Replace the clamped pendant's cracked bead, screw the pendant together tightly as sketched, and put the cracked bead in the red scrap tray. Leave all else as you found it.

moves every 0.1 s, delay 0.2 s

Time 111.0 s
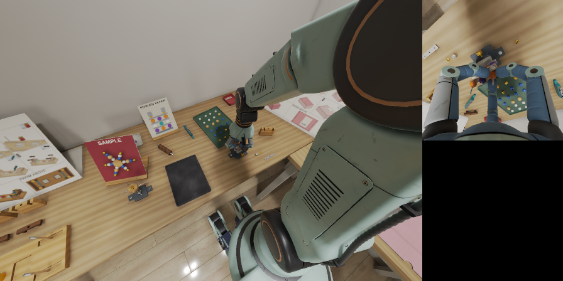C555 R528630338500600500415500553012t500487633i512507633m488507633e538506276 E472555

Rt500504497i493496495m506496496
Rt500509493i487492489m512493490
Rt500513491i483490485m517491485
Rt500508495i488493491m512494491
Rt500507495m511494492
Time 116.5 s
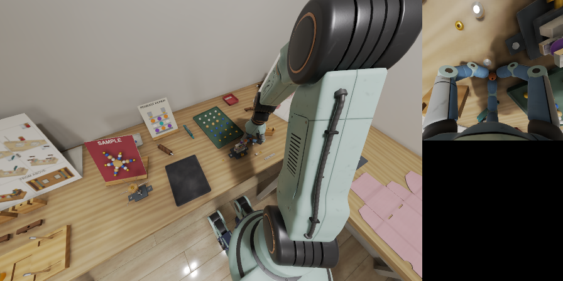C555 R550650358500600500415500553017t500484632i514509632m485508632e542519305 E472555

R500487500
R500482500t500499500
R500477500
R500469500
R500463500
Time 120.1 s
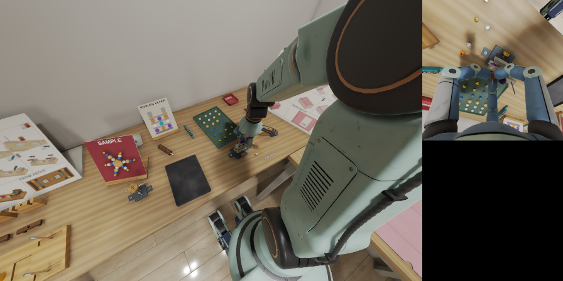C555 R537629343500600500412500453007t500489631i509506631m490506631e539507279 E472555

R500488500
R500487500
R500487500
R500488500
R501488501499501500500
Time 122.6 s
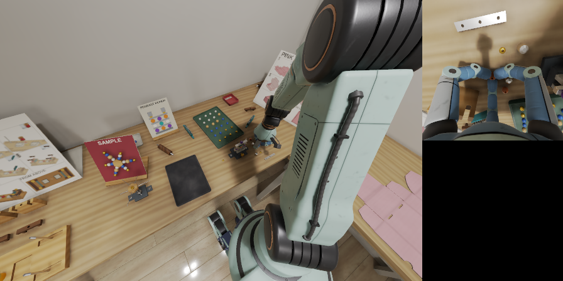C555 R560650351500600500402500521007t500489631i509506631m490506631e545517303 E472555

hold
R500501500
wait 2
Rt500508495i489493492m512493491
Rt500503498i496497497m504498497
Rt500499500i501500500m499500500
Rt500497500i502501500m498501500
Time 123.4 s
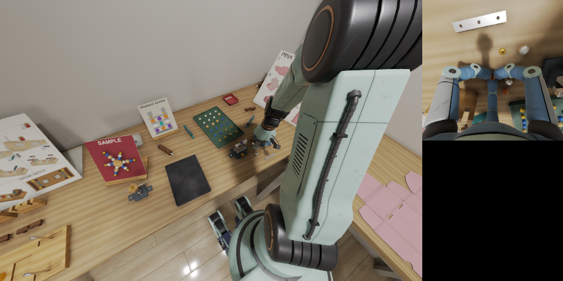C555 R560651351500600500402500521007t500488631i510506631m490506631e545517303 E472555

Rt500496500i503502500m497502500
hold
hold
hold
hold
hold
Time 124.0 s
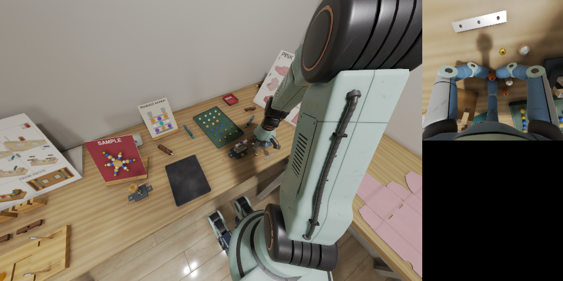C555 R560651351500600500402500521015t500484631i513508631m486508631e545517303 E472555

R500495500
R500491500
R500489500i501501501
R500487500t500499501i502501501m499501501
R500482500
R500476500t500499501
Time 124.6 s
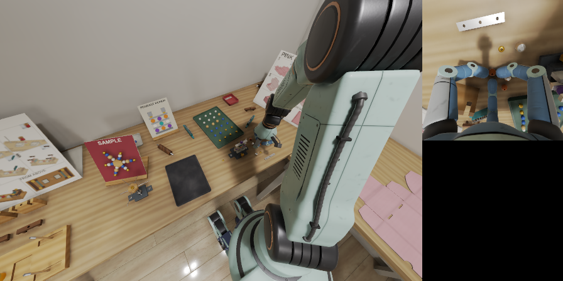C555 R560646351500600500402500521017t500484631i514508632m486508631e545515299 E472555

R500469500t500499501
R500462500
R497459499
R491461496
R479471492500497500500
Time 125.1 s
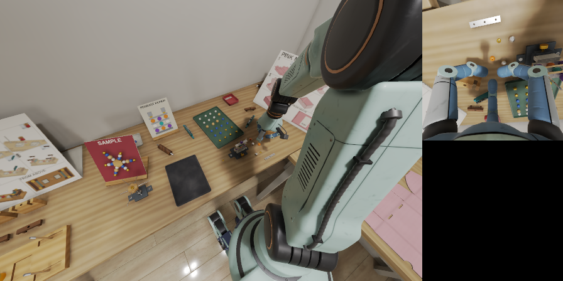C555 R559628351500600500402500521019t500482632i515509632m485509632e542509286 E472555

R467482488500494500500
R461492485500493500500
R462498485500494501500
R467500487499493501500
R472501489499493501500
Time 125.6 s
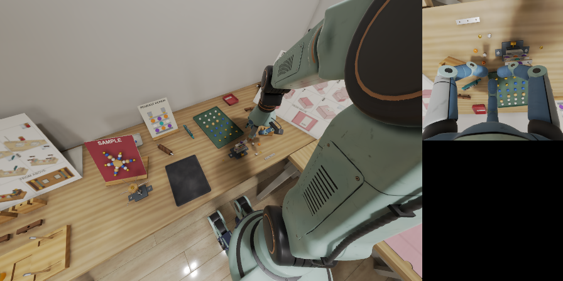C555 R543619344500600501401500512019t500482633i515509632m485509632e539506273 E472555

R479506492500495501500
R486511495500497500500
R493514497500498500500
R498514500
R500514500
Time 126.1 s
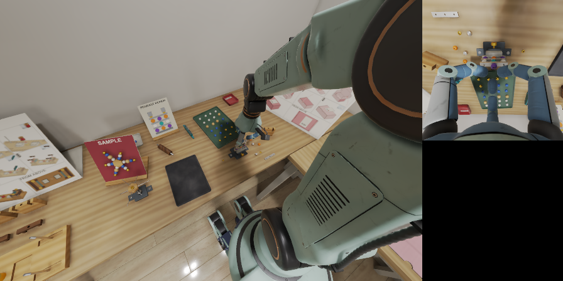C555 R533623340501600500400501503019t500482633i515509632m485509632e539506273 E472555

R500514500
R500512499
R500508500
hold
R500501500
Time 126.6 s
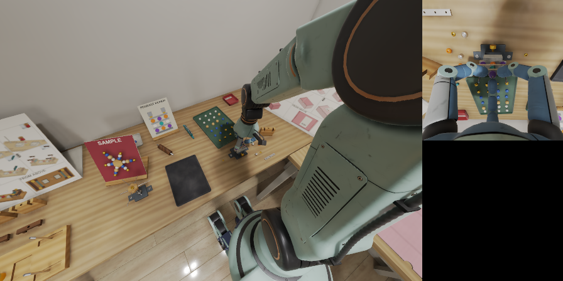C555 R533630340500600500400500503019t500482633i515509632m485509632e538507277 E472555

Rt500505500i496498500m504498500
hold
Rt500505500i496497500
Rt500504500i496497500m504498500
Rt500500499i499499500m501500500
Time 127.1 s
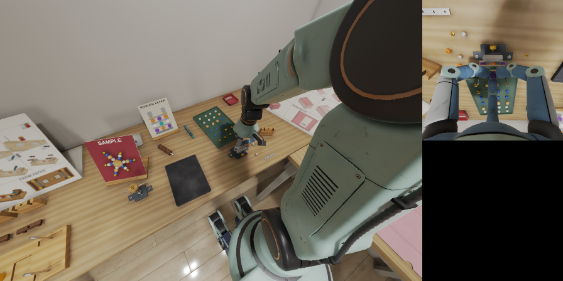C555 R533630340500600500400500503012t500486633i512507632m488507632e538507277 E472555

Rt500504496i493496495m507496495
Rt500509493i487493489m513492489
Rt500512491i484491485m516490486
Ri485491487
Rt500511493
Rm515492488
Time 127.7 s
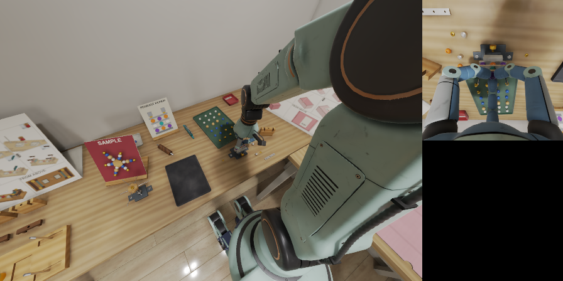C555 R533630340500600500400500503007t500489631i510506631m490506631e538507277 E472555

Ri485492488
hold
hold
R500496500
R500492500
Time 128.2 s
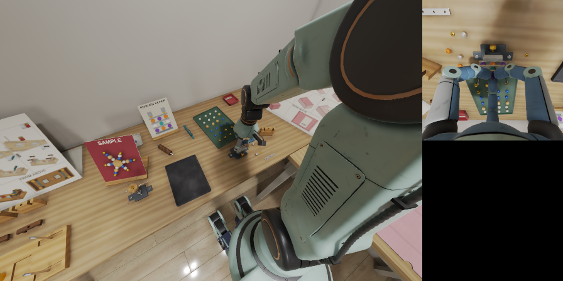C555 R533630340500600500400500503007t500489631i510506631m490506631e538507277 E472555

R500489500
R500488500
R500488500
R500488500
R500488500
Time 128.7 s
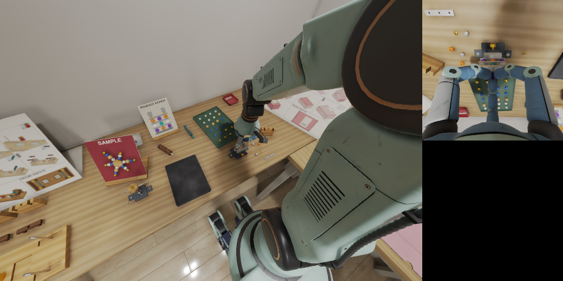C555 R533624340500600500400500503007t500489631i510506631m490506631e539506273 E472555

R499488500
R493489500499497500500
R486491499500493500500
R477495497500488500500
R469499496500485500500
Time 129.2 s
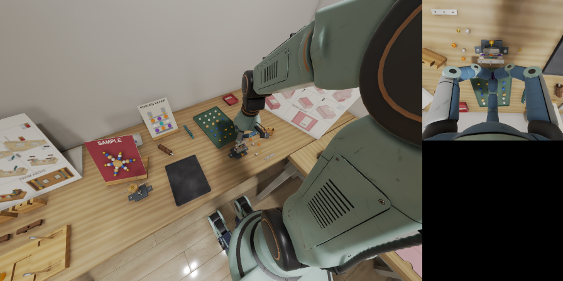C555 R530619340500600500400500500007t500489631i510506631m490506631e539505270 E472555

R462501496500484500500
R460504496500485501500
R465515495499488501500
R474527496500492501500
R486536499500496501500t500510494m514490488
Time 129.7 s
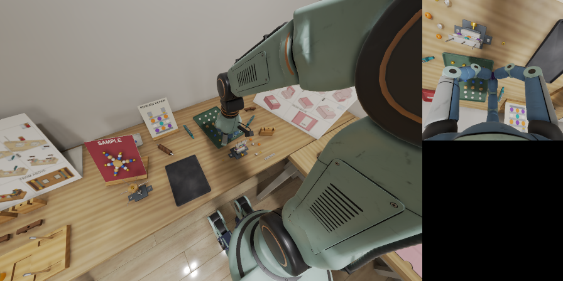C555 R511621338501600500404501472007t500489631i510506631m490506631e538506273 E472555

R496540499
R500539500
R500535500
R500528500
R500522499
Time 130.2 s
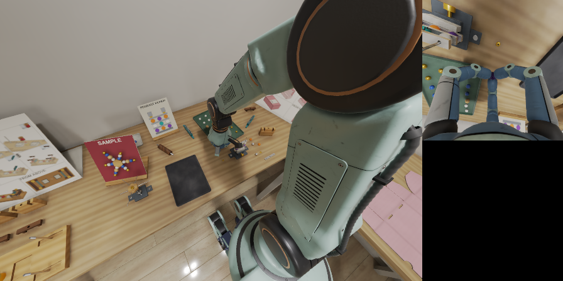C555 R507640337500600500405500469007t500489631i510506631m490505631e531511287 E472555

R500516499
R500512500
R500510500
R500508500t500510493m515491487
R500504500
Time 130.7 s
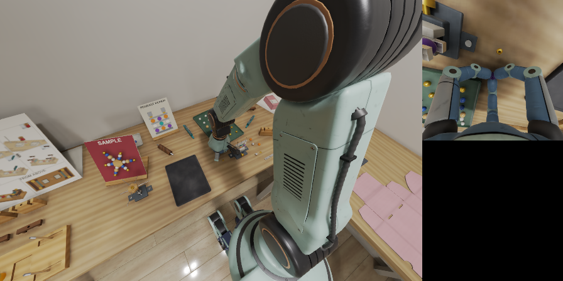C555 R507649337500600500405500469007t500489631i510506631m490505631e528514293 E472555

hold
hold
Rt500505497i492495494m508495494
Rt500500501i499500500m501500500
Rt500498500i502501500m498501500
Rt500496500i503502500m497502500
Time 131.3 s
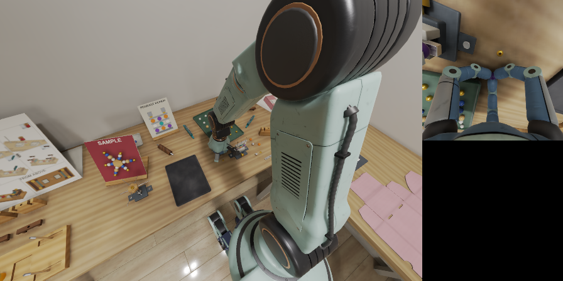C555 R507650337500600500405500469007t500488631i510506631m490506631e528515294 E472555

hold
Ri502501500m498501500
Rt500499500i502501500
Rt500499501i502501501m498501501
Rt500498501
hold
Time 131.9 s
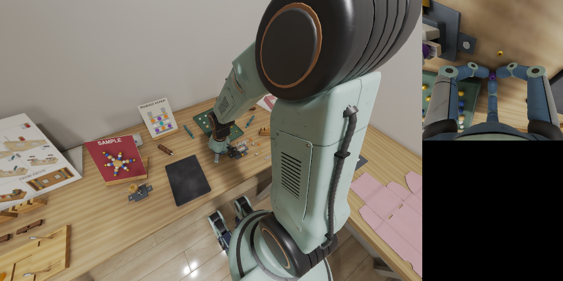C555 R507651337500600500405500469017t500484632i514508632m486508632e528515294 E472555

hold
R500496500i501500500
R500492500
R500489500
R500486500
R500482500
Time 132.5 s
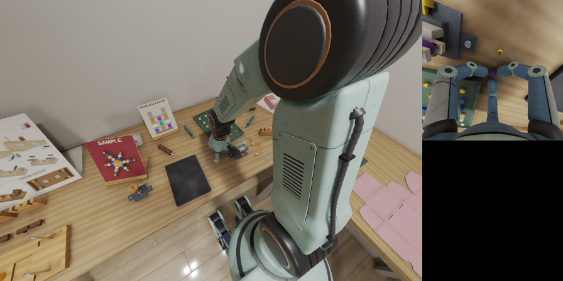C555 R507648337500600500405500469019t500482632i515509632m485508632e529513292 E472555

R500477501t500498500i502501500m498502500
R500470500
R501463500
R503463500
R505465501500502500500
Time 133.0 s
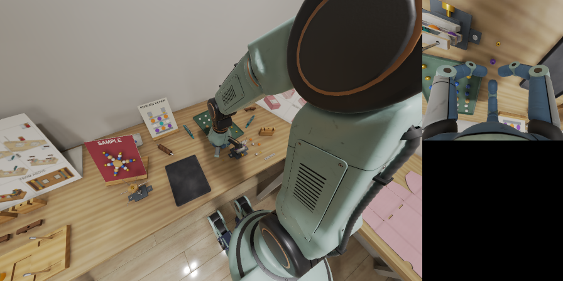C555 R507633337500600500405500469023t500480633i517510632m483510632e534508281 E472555

R511472503500512500500
R517480504500525500500
R522489504499535499500
R525495504499543499500
R526499504500545500500
